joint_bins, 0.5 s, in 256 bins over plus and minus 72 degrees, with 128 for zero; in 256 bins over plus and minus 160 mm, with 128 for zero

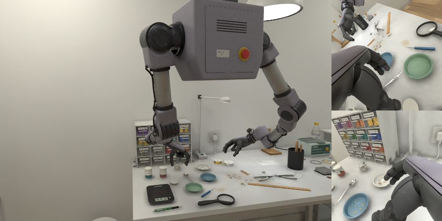R joints -16 31 61 -65 51 123, 332 -339 898, -3 70 -71, 100 4 0, 70, tips 15 4 125, 24 89 125, 5 89 125, -11 40 66, -27 38 60. L joints 6 -10 67 -153 83 71, 359 -7 875, 0 0 -100, 26 97 0, 64, tips 15 -7 124, 24 -86 125, 5 -86 125, -11 -40 66, -27 -38 59. Torso joints 663. Base. Camera -671 479 1332, 92 -37 -13, -37 -93 -3

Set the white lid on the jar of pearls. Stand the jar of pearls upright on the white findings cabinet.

128 128 128 128 128 128 186 128 128 128 128 128 128 128 128 128 128 128 128 128 128 128 128 128 128 128 128 128 171 128 128 128 128 128 128 128 128 128 128 128 128 128 128 128 128 149 72 153
